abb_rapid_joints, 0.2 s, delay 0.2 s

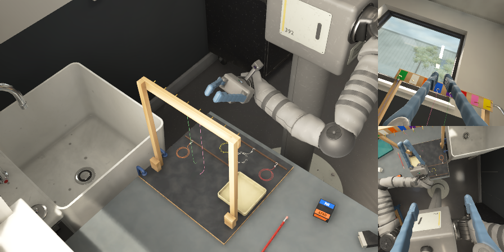R joints 151 31 -95 94 -92 144 -166, 316 -125 1396, 0 0 -100, 0 -100 0, 124. L joints 72 15 -97 116 71 138 -139, 543 4 1215, 81 11 57, 1 -98 17, 15. Camera 1148 590 2097, -41 -49 -77, -69 72 -8
T_ROB_R: MoveAbsJ [150.6,31.4,-94.7,93.9,-91.7,144.4,-165.8], vmax, fine, tool0;
T_ROB_R: g_MoveTo 124.0;
T_ROB_L: MoveAbsJ [71.8,15.3,-97.1,116.0,71.0,137.6,-139.3], vmax, fine, tool0;
T_ROB_L: g_MoveTo 14.9;

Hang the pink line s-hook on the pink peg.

T_ROB_L: MoveAbsJ [71.2,14.8,-93.7,117.1,80.8,136.0,-138.3], vmax, fine, tool0;
